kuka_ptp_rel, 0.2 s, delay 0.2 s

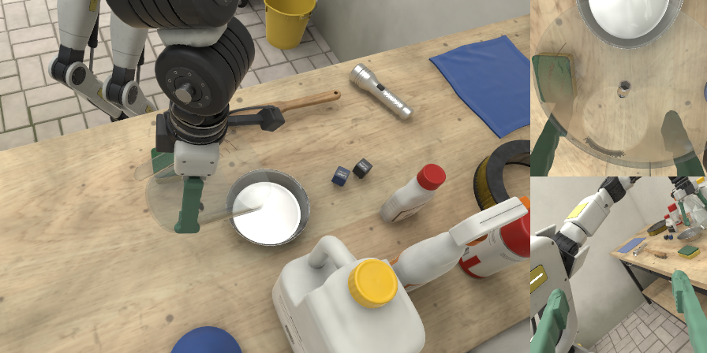R joints 89 36 -40 99 -65 49 -103, 484 -55 311, -41 91 -7, 85 36 -38, 124. L joints 149 56 -131 59 -81 29 28, 590 641 144, 7 -13 -99, 89 46 0, 108. Torso joints 434. Camera 813 796 655, -49 -9 -87, -36 93 10

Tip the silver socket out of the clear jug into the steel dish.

R: PTP_REL {A1 -0.06, A2 -0.01, A3 0.09, A4 0.19, A5 0.05, A6 -0.10, A7 0.15}
L: PTP_REL {A1 -0.72, A2 3.36, A3 2.13, A4 0.34, A5 1.86, A6 2.37, A7 0.23}
L: GRIP(98.0)
